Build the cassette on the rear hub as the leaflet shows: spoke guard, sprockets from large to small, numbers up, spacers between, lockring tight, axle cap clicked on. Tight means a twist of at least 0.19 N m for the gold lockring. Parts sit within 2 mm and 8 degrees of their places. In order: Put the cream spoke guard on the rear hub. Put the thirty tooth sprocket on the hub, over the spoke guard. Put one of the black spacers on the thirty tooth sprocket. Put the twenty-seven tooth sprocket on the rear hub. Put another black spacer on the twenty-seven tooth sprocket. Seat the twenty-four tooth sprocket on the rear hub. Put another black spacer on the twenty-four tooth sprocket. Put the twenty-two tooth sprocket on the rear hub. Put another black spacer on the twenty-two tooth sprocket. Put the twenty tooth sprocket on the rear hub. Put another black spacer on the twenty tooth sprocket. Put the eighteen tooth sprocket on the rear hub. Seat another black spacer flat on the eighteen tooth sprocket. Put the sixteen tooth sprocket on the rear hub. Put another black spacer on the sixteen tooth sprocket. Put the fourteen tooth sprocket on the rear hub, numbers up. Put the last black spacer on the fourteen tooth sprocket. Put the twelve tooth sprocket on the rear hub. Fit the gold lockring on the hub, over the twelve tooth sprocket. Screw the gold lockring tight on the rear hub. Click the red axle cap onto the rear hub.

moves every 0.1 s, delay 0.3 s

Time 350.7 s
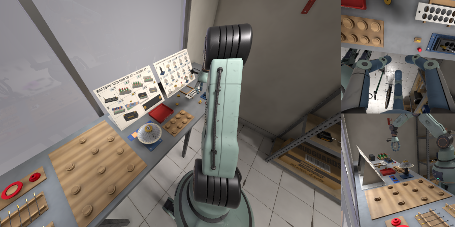C548 R554624413500600499589501545037t500474647i523513647m478514647e535529332

R525536521501489500500
R515544514500490500500
R509548508501493499500
R506549505501495499500
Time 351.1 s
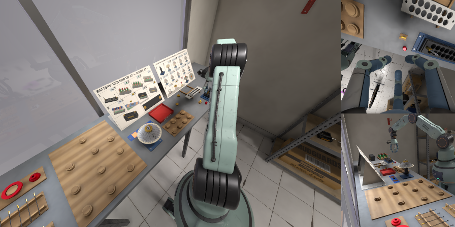C548 R569633425500600499580501560037t500474647i523513647m478514647e544543344

R503539503
R501527501
R500513500
hold
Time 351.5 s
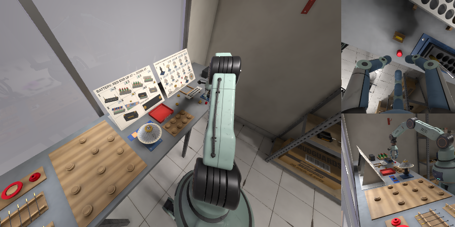C548 R573653428500600499574501568037t500474647i523513647m478514647e549555352

hold
R500504500
R500509501
R499513501500499500500
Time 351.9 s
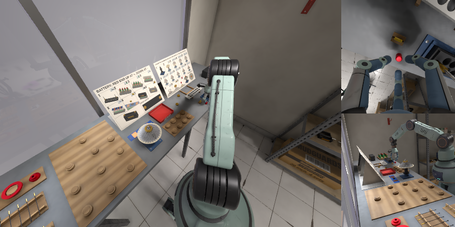C548 R573658429500600500574500568037t500474647i523513647m478514647e549559354

R499514501
R500512501
R500509501
R500506500
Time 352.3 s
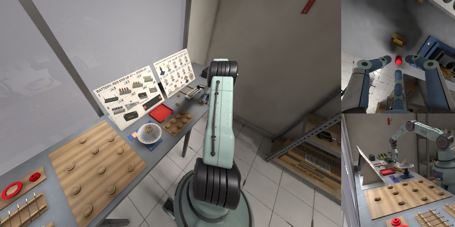C548 R573662429500600500573500568037t500474647i523513647m478514647e549561355

hold
R500500500
hold
Rt500506500i495498500m505497500
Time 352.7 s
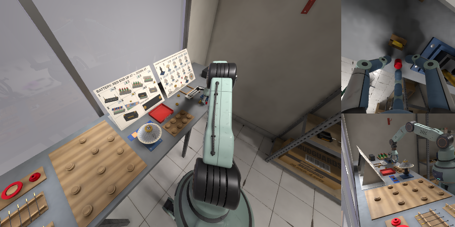C548 R573666429500600500573500568037t500474647i523513647m478514647e550563356

hold
Rt500506500i495497500m505497500
Rt500506500i495497500m505496500
Rt500506500i495497500m505497500
Rt500506500i495497500m505497500
Rt500506500i495497500m506497500
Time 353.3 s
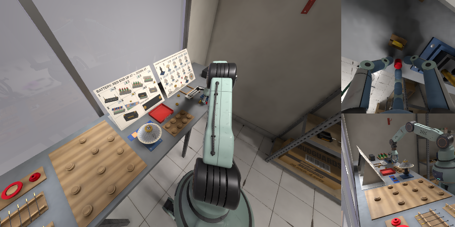C548 R573666429500600500573500568027t500480647i519511647m482511647e550563356

Rt500502499i499499499m502499499
Rt500505497i494496496m507496496
Rt500509495i489493493m512493493
Rt500511494i485492492m515491491
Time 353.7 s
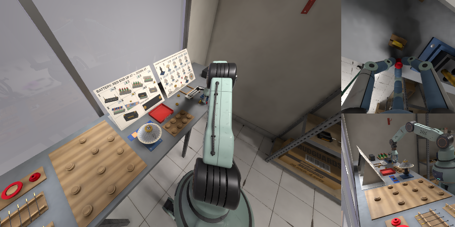C548 R573666429500600500573500568016t500486647i515509647m486508648e550563356

Rm514492492
Rm513492492
hold
hold
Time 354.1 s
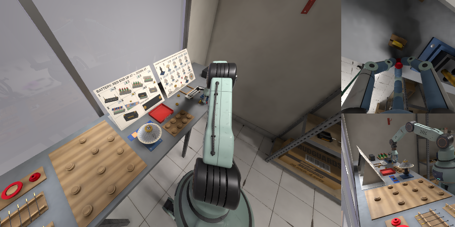C548 R573666429500600500573500568013t500487646i514508646m488507647e550563356

R500489500
R499475500
R498460498
R496450497
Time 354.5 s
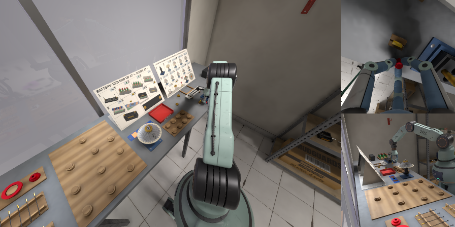C548 R573666429500600500573500568013t500487646i514508646m488507646e550563356

R495446495
R493446493
R486451488
R478457482
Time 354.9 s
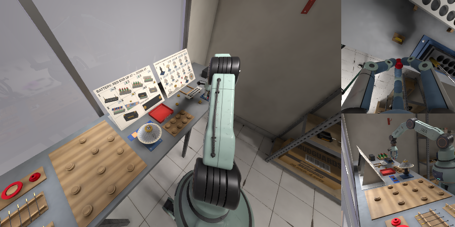C548 R572650429500600500573500568013t500487646i514508646m488507646e548554352

R469467475
R462477469
R459487466
R458494465
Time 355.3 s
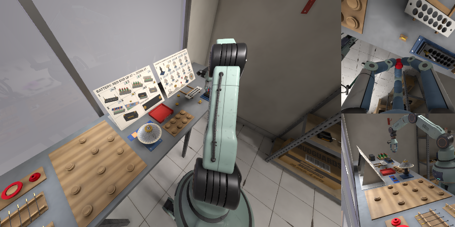C548 R566629423500600500573500568013t500487646i514508646m488507646e543541343

R457498464
R457499464
R458499464
R457500464
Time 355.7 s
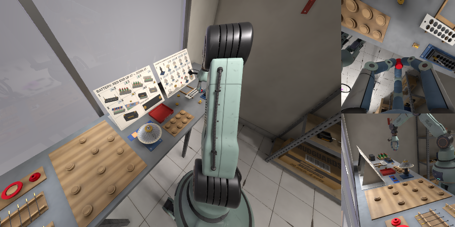C548 R549622409501600500573499568013t500487646i514508646m488507646e533527329

R458500465
R457500465
R457500464
R457500464
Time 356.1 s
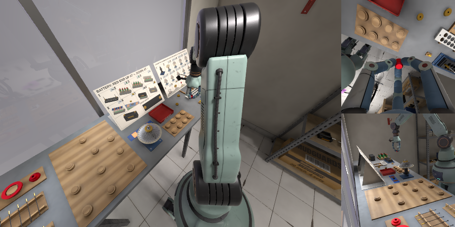C548 R530621393501600500573499568013t500487646i514508646m488507646e525519316

R457500464m513494493
R458500465
R457499464
R457499465
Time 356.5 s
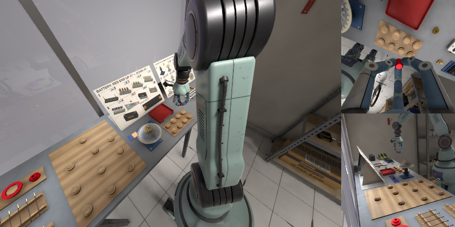C548 R509621376501600500573499568013t500487646i514508646m488507646e519513301

R457500465
R457500465
R457500465
R460501467
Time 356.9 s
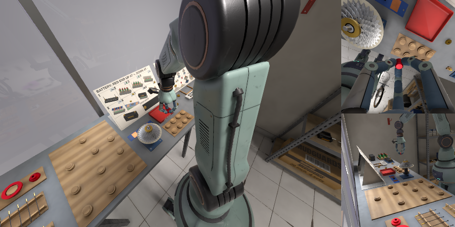C548 R491621360501600500573499568013t500487646i514508646m488507646e517510292

R468504474
R479506484
R490505493
R497502498
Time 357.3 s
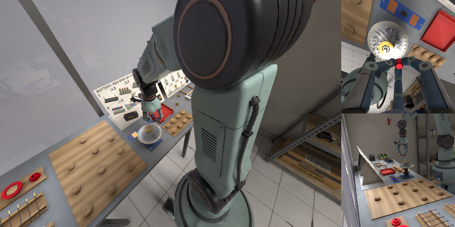C548 R475621347501600500573499568013t500487646i514508646m488507646e516510288

hold
hold
R500500500
R499501499
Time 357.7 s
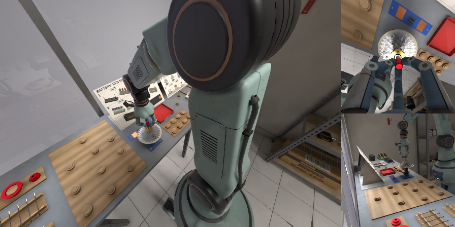C548 R469623342501600500573500568013t500487646i514508646m488507646e515510288

R499502498
R500504498t501509496i485493492
R500505499
R500505500
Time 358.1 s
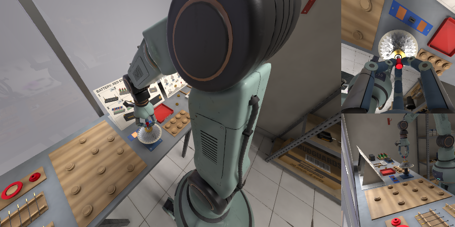C548 R469623342500600500573500568013t500487646i514508646m488507646e515510288

R500505501
R500505500
R500506500
R500506500
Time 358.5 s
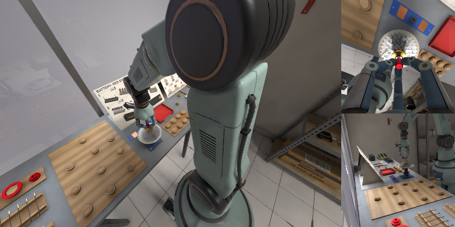C548 R469625342500600499573500568013t500487646i514508646m488507646e514510289

R499506500
R499505500
R500505500
R500506500t501509496i484492491
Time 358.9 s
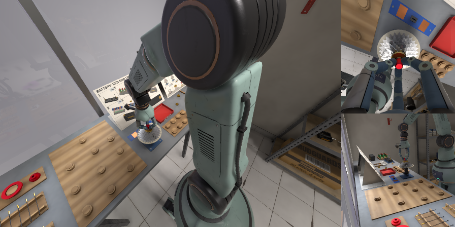C548 R469628342500600499573500568013t500487646i514508646m488507646e513511290

R500506500
hold
hold
R499502500
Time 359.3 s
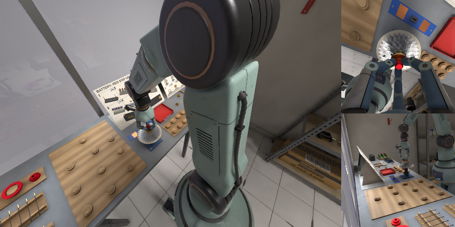C548 R469629342500600500573500568012t500488646i514508646m488507646e512511291

R499500500
R500500500
hold
hold
R500500500
R499499500t501509496i486492492m513495494
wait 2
Rt501506497i489493494m510496495
Rt500502499i496498498m503498498
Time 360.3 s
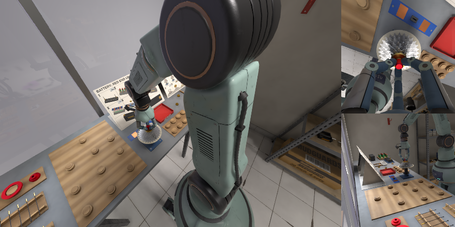C548 R469629342500600499573500568015t500487646i515509646m487508647e513511291

Rt500499500i501500500m499500500
Rt500497500i503501500m497501500
R500500501t500495500i504502500m496502500
Rt500482500i515508500m486509500
Rt500477500i518510500m480512499
Ri514508500m484509500
Rt500491500i507504500m492505500
Rm498501500
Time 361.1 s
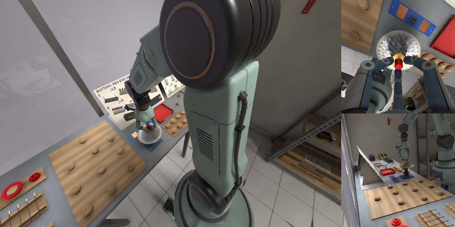C548 R469629342500600500573500568042t500471647i526515647m475515647e513511291

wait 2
R500499499
R500496500
R500490500
R500479500
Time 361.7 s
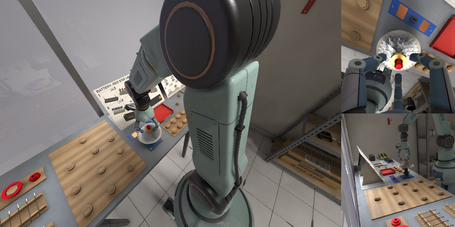C548 R469629342500600500573500568059t500462647i532519646m468519646e513511291

R502470500
R507463503
R512461505
R519464508
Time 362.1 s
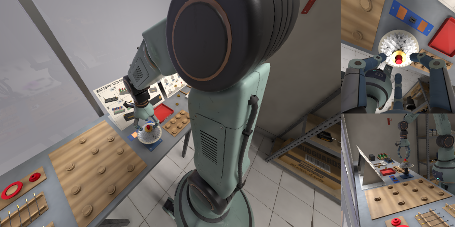C548 R469620342500600500573500568059t500462647i532519646m468519646e516509287

R523470509
R521480508
R515487507
R507494504
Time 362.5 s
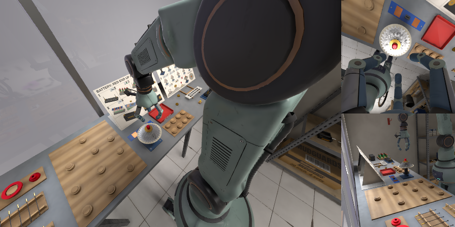C548 R475607344500600500573500568060t500462647i532519646m468519646e522508281

hold
hold
hold
hold
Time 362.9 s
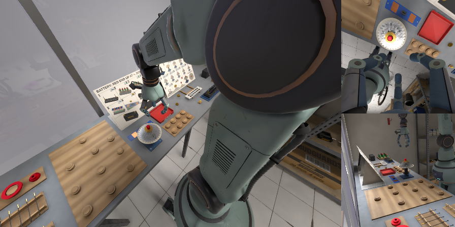C548 R481602347500600499573500568060t500462647i532519646m468519646e524507278

hold
hold
hold
hold
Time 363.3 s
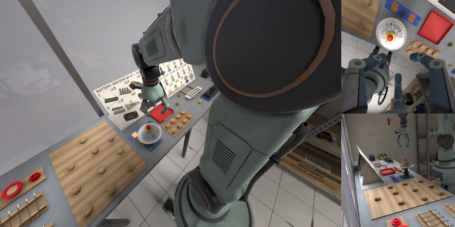C548 R481602346500600500573500568060t500462647i532519646m468519646e524507278

hold
hold
hold
hold
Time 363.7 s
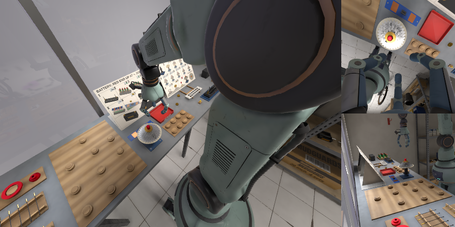C548 R481602346500600500573500568060t500462647i532519646m468519646e524507278

done
